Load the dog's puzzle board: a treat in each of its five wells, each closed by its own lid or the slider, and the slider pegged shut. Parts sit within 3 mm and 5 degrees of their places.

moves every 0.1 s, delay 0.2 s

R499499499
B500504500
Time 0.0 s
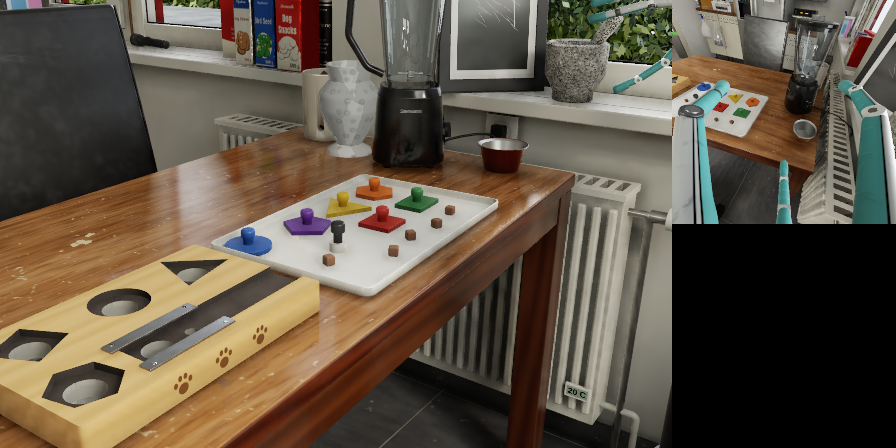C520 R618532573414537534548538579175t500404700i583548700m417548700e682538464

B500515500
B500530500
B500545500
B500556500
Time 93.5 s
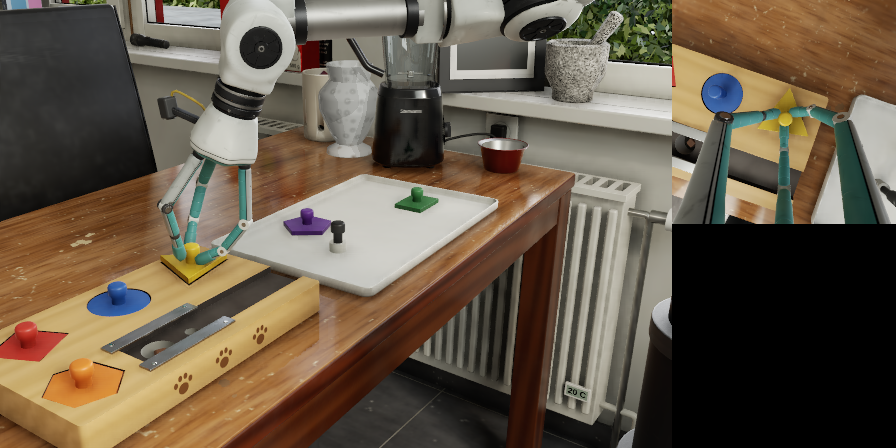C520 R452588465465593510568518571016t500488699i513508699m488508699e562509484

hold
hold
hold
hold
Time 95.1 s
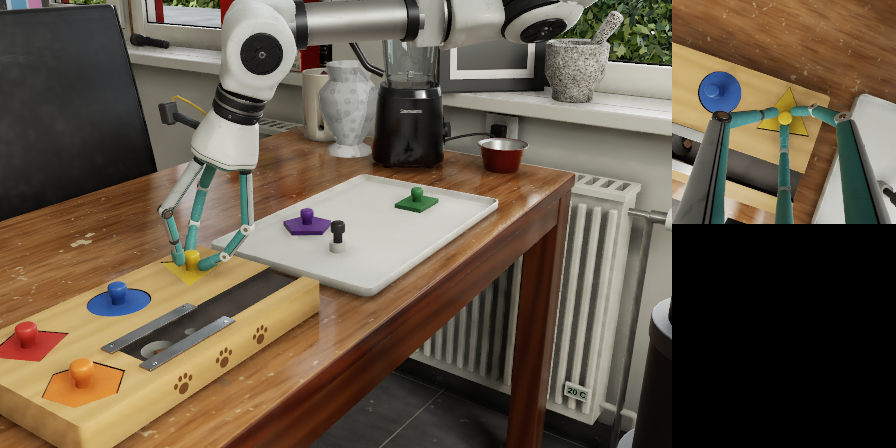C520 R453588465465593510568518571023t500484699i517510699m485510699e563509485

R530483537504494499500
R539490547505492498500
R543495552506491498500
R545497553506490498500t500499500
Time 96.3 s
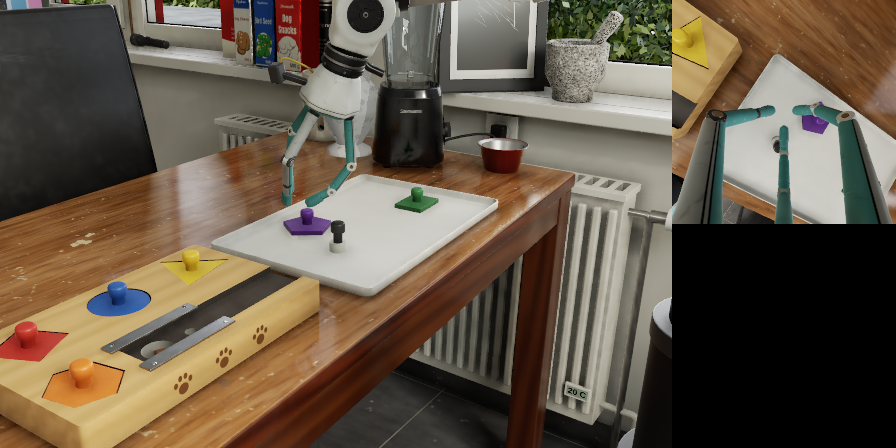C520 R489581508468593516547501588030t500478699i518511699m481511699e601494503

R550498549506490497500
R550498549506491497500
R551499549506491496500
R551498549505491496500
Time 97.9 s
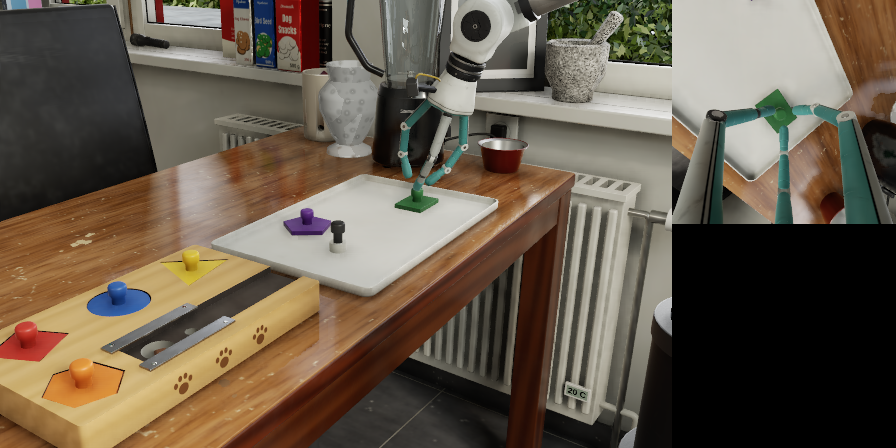C520 R537591554472593522517482597030t500478699i518511699m481511699e630484503

hold
hold
R499497498
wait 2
R500498498
hold
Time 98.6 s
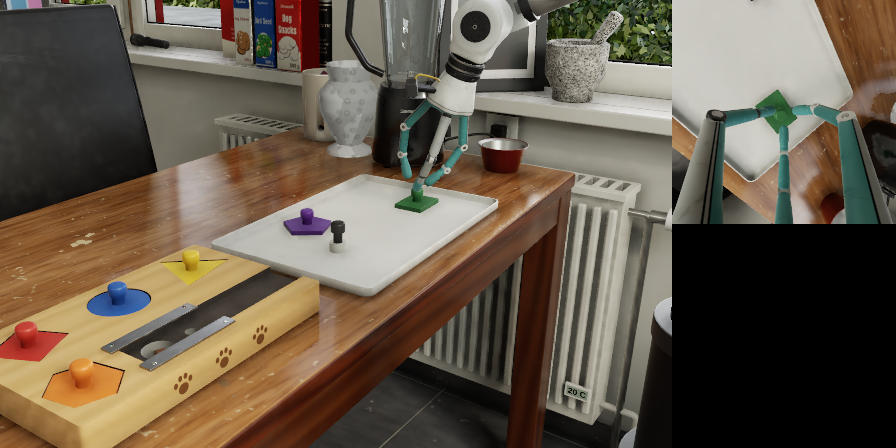C520 R536590553472593522517482597030t500478699i518511699m481511699e630484503

hold
R500512499t500504500i496497500m504498500
R500524499500501499500
R500525498i496497500m504498500
Rt500504500i496498500m504498500
R500504498i496498500m504498500
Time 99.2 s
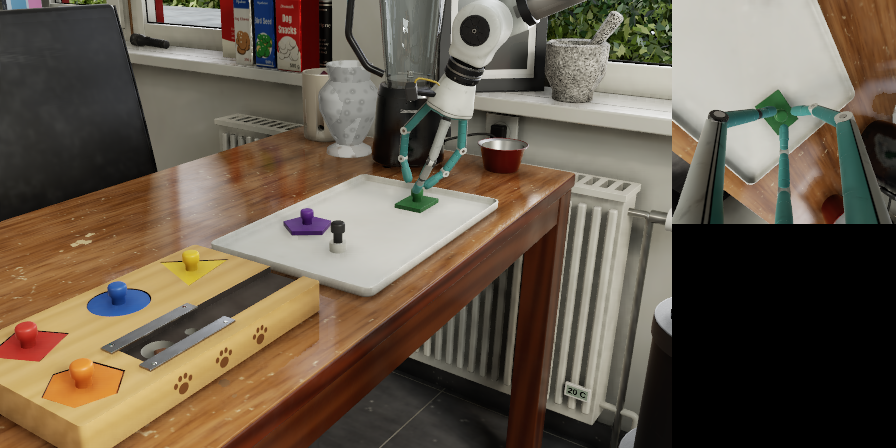C520 R536595553472594522517482597023t500482699i515508699m485509699e628487503

Rt500503501i496498500m503498500
Rt500499500i499499499m500499500
Rt500505498i491495496m507495497
Rt500511496i483490493m515490494
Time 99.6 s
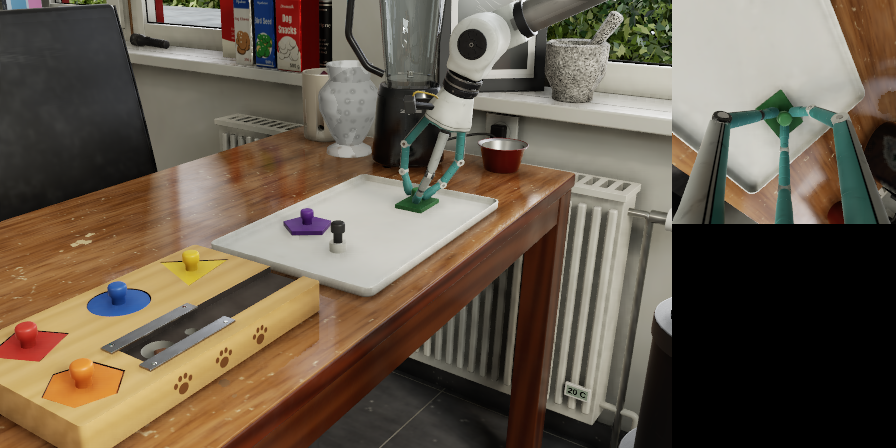C520 R536597553473594522518482597018t500485699i513508700m487508700e627487503

Rt500515495i478488491m520488492
R501495499i479488491m519488492
R501488499
R499476497
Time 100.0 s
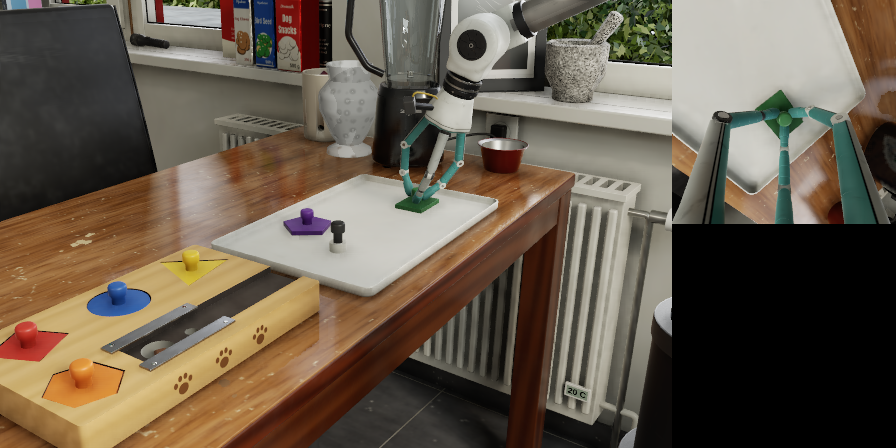C520 R536598553473594522518482597014t500486698i511507699m489507699e627487503

R496463493t500509497i487492495m513492495
R489455484
R482453473
R473460461
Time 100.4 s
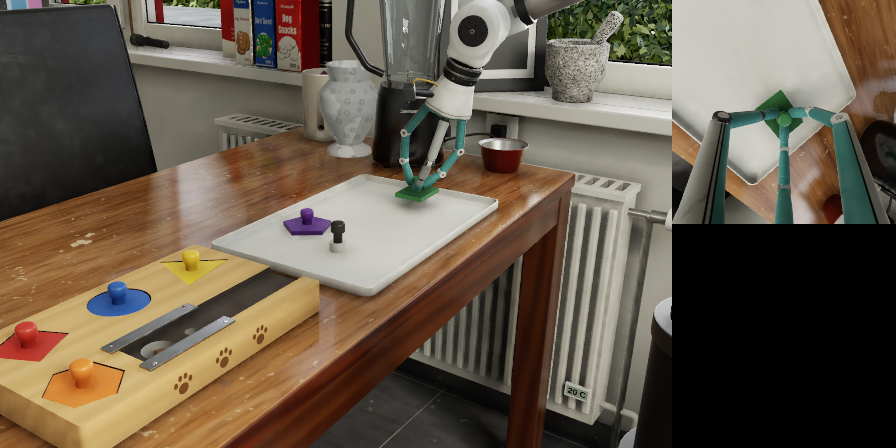C520 R536589552473594522518482597014t500486698i511507699m489507699e630483503

R466472451500500500500
R462485445
R460493441
R460497440
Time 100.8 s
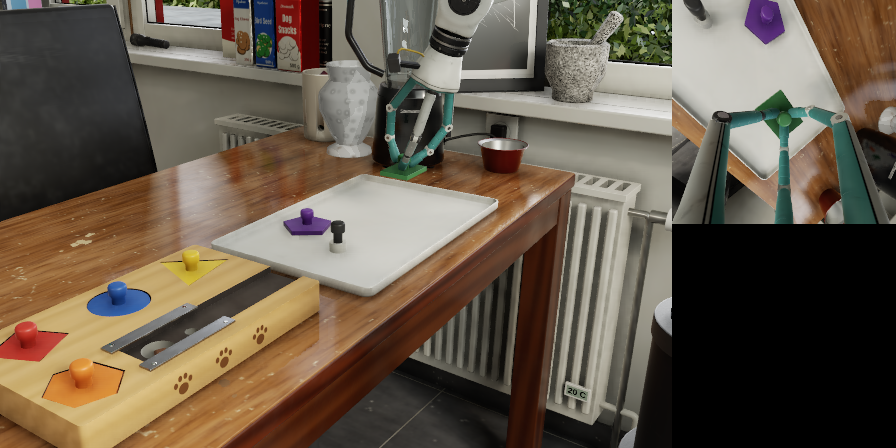C520 R526578539472593522518482597014t500486698i511507699m489507699e628481504

R461498439
R462499439
R462498438
R463498438
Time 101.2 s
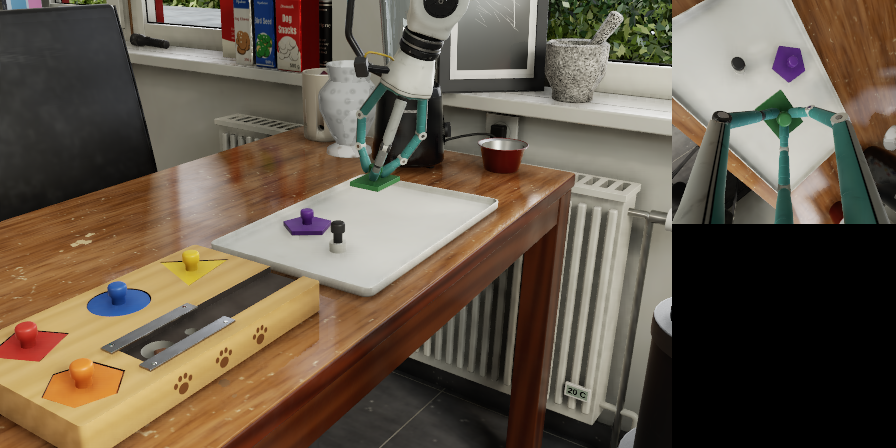C520 R512578520472593522518482597014t500486698i512507699m489507699e618487505

R464498438
R465498438e458516495
R465499437
R465499436
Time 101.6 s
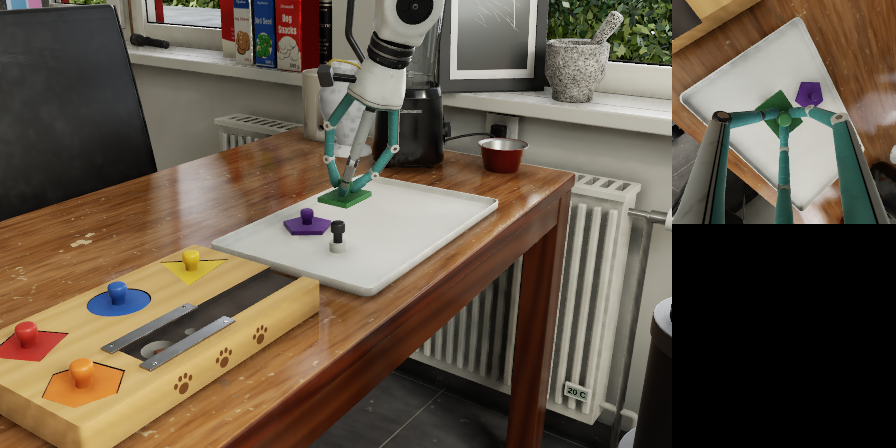C520 R500578500473594522518482597014t500486698i511507699m489507699e605493504

R466499436
R467498436
R468498436
R468498436
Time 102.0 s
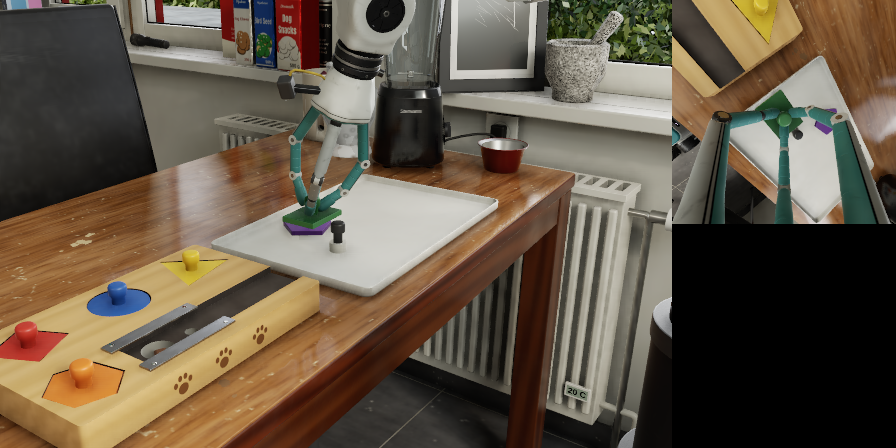C520 R489578480473594522518482597014t500486698i511507699m489507699e589499500

R469499435i487491494m513493495
R469500435
R471503436
R474508443
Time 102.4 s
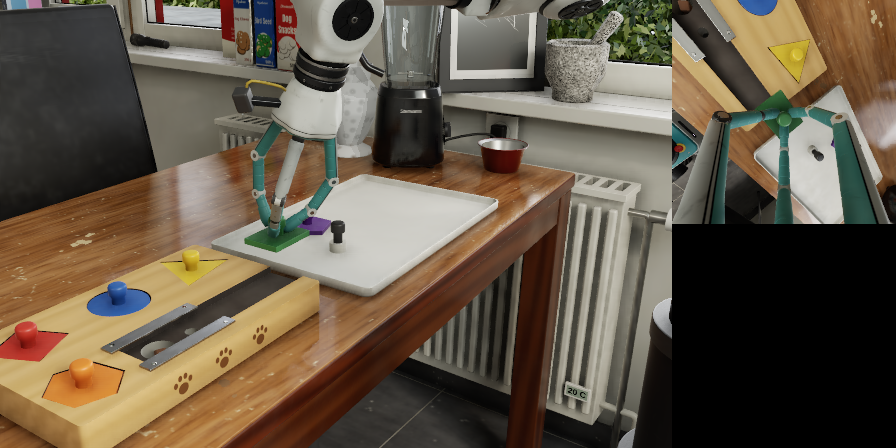C520 R478578460473594522518482597014t500486698i512506699m489507699e572504492

R480513454
R487516468
R493517482
R498514491
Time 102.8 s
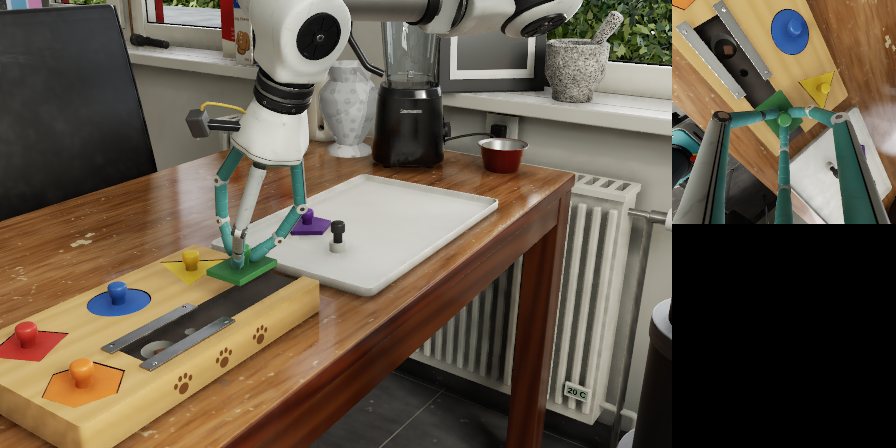C520 R470582444473594523518482597014t500486698i512506699m489507699e560509483

R499509497500499501500
hold
R500500499
hold
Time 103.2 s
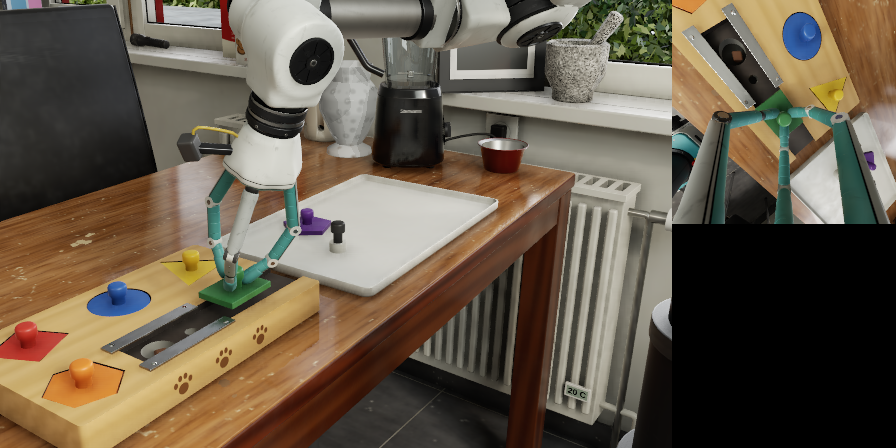C520 R469586442472593522517482597014t500486698i512506699m489507699e559510481

hold
R499501500500501499500
R499504500
R499507500
R499509499
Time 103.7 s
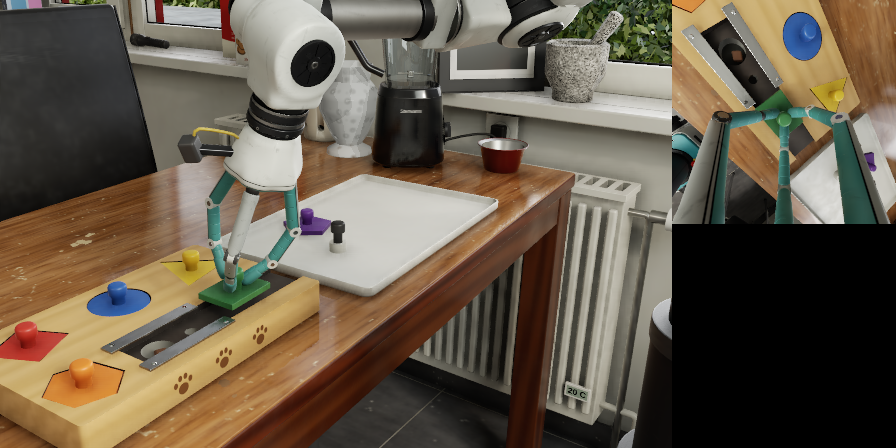C520 R469586442473594522518482597014t500486698i512506699m489507699e559510481

R500510499
R500509499
R500506498
R499503496
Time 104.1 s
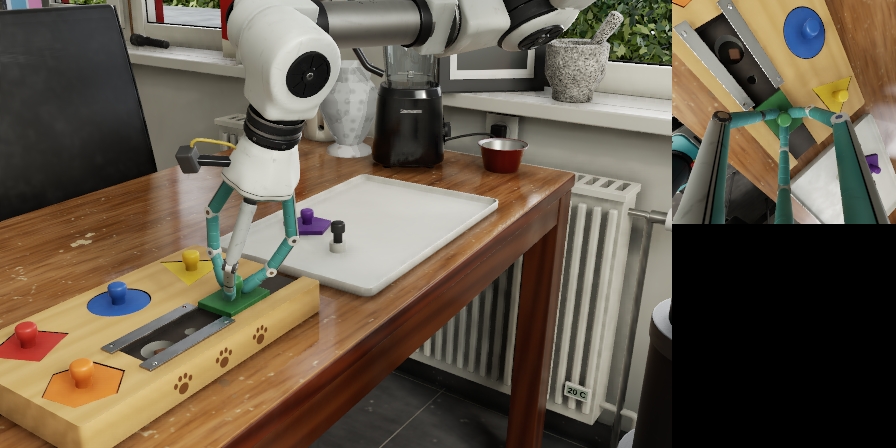C520 R469590442473594522518482597014t500486698i512506699m489507699e559512480

R497501493e498504494
R495500491
Rt500510497i485490494m514491494
R497500495t500511496i483489493m516489493
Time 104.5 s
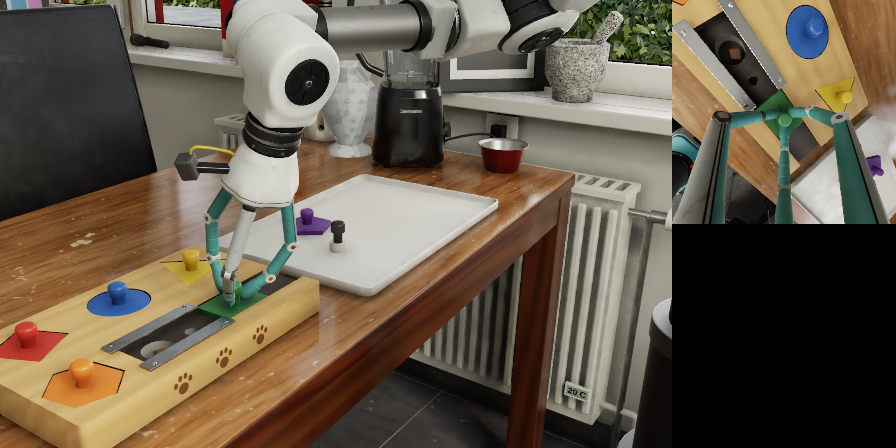C520 R468591441473594522518482597014t500486698i512507699m489507699e558512479

Rt500513496i481488492m518488492
Ri480487492m519488492
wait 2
R496499493
R491499486
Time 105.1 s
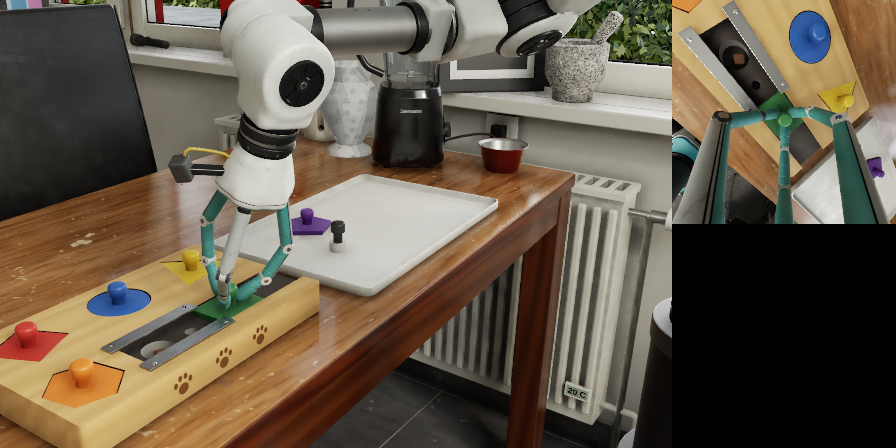C520 R468591440473594522518482597014t500487698i511507699m489507699e558513478

R484499476
R480499469
R477499464t500509497i487491494m512492495
R475499462
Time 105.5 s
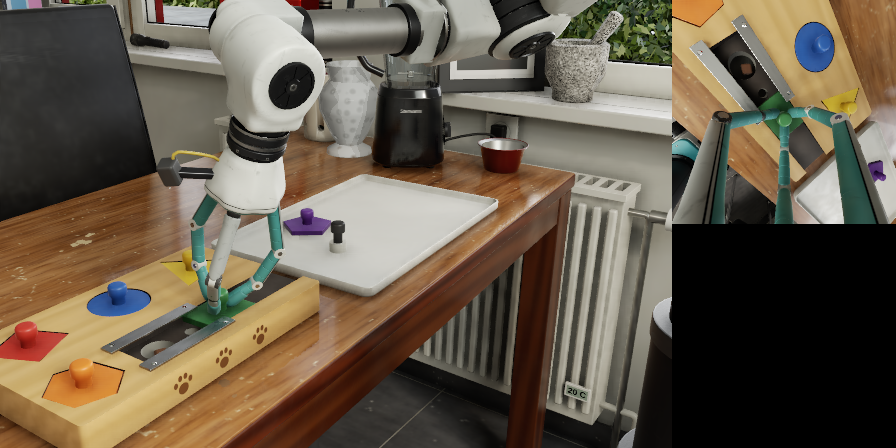C520 R464590435473594522518482597014t500486698i511506699m489507699e553513473

R476499463
R479499467
R484499474i487492495m513492495
R488499480
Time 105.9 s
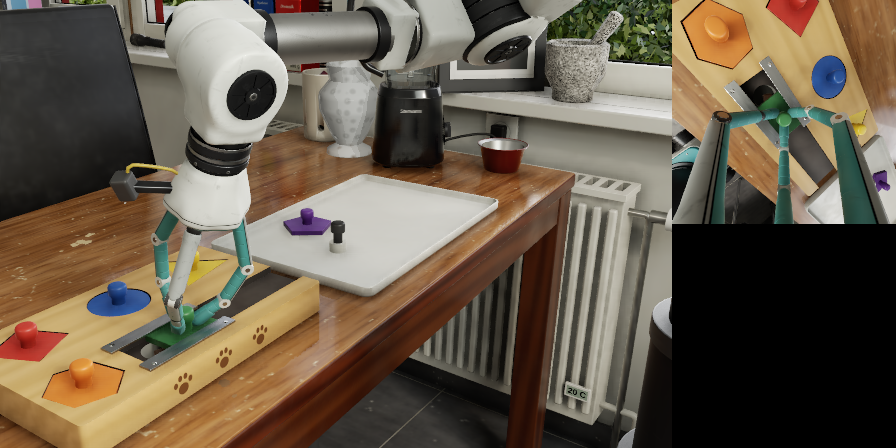C520 R456590423473594522518482597014t500486698i512506699m489507699e543513464

R492499486e488494492
R494499490e489492496
Re492492499
R498499496
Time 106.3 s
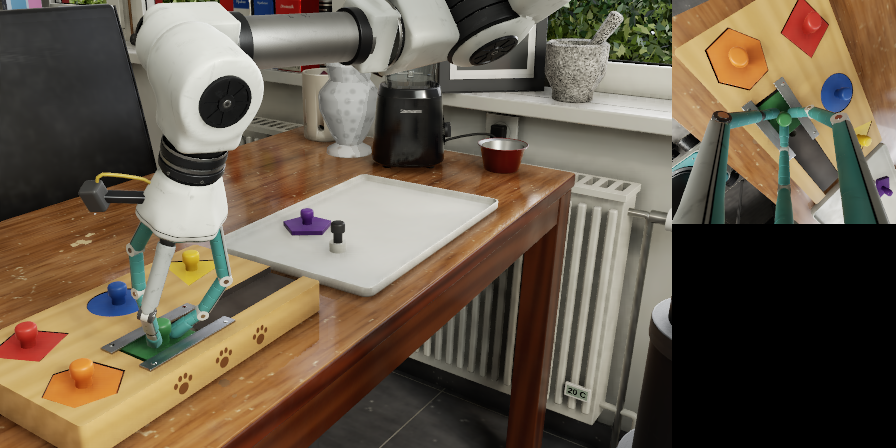C520 R452590418473594522518482597014t500486698i512506699m489507699e539512460

Ri486491494m514491494
Rt500511496i484489493m516490493
Rt500513496i482488492m519489492
Rt500514496i481487492
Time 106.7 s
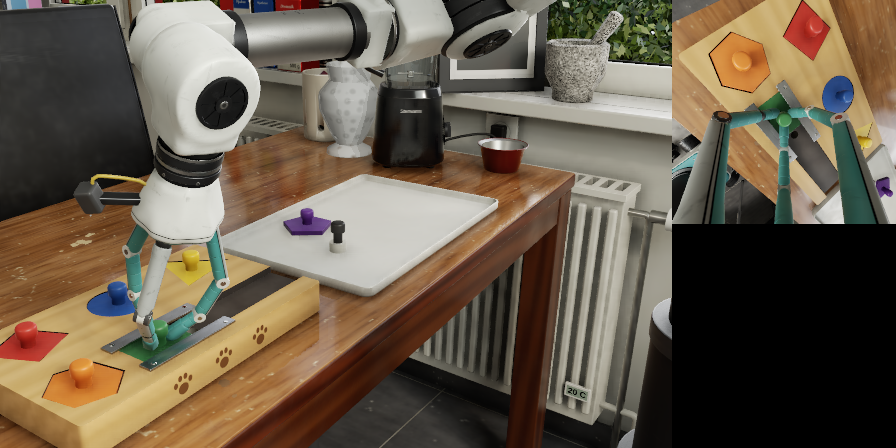C520 R452590417473594522518482597015t500486698i511507699m488507699e538511460

Rt500507498i490494496m510494496
R500498498t500499500i501500500m500499500
R500497498i501500500m499500500
R500496498t500498500i501500500m499500500
R500494499t500498500i502500500m498500500
R500490499t500497500i502501500m498501500
R501485502500501500500t500497500i503502500m498501500
R503479506499501500500m499501499
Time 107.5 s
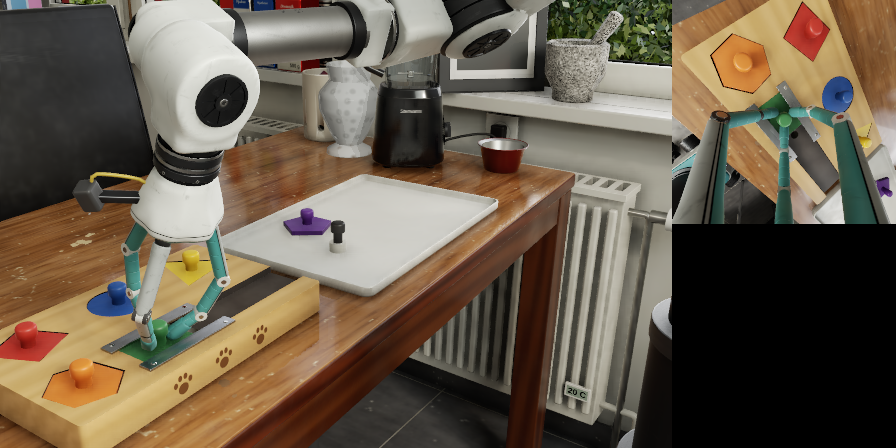C520 R452590417473594522518482597021t500483698i514508699m485509699e538510460

R508478518497503500500t500501500
R516480535495505499500t500499500i503501500m498501500
R523486550492507498500t500498501
R527491559491508497500i502501500e542498545
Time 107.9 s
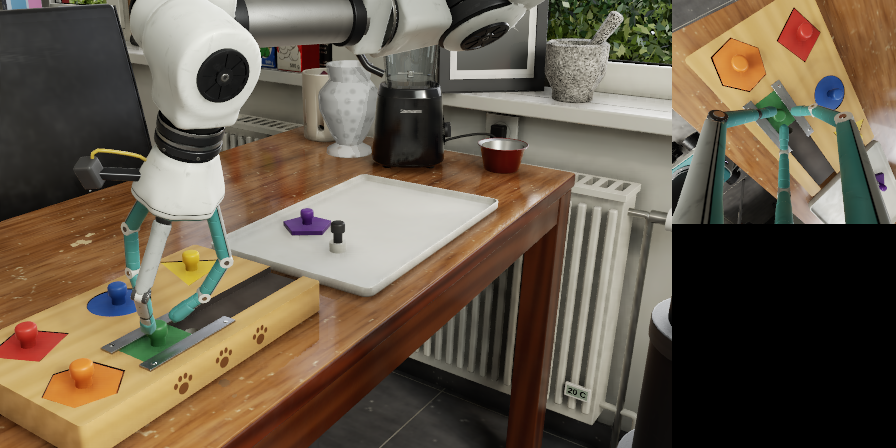C520 R453583420473594521519484597025t500482698i516510700m483510698e540508466

R529495563491509497500
R531497563492509496500t500499500
R531498563492510496500
R532499562492510496500
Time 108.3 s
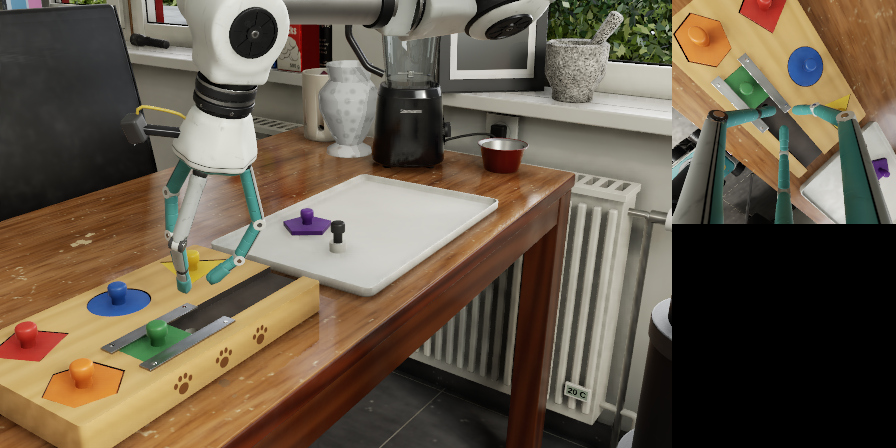C520 R462581439477596514528493596030t500479699i519511700m482510699e554507480

R532499562493510495500
R533499562494510494500
R533498561494510494500
R533498561495510494500e537493519
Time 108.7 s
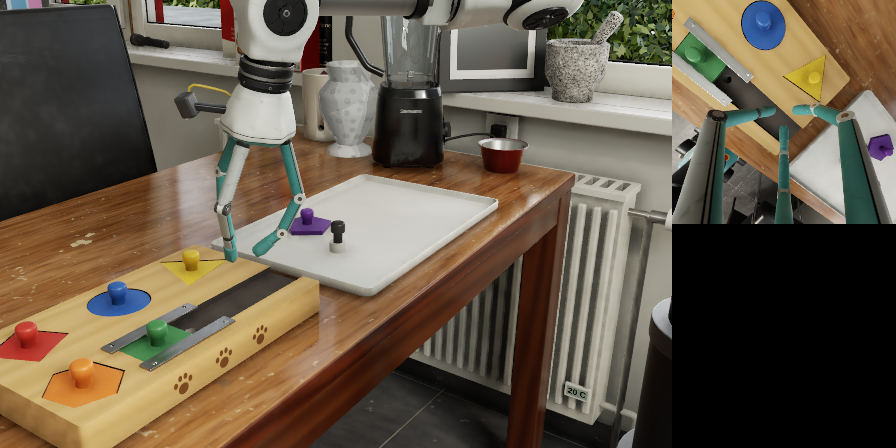C520 R473581459483598508538499592030t500478699i519511700m482510699e568504490

R534499560495510494500
R535499560496510493500
R536501558497510493500
R535503557498509493500
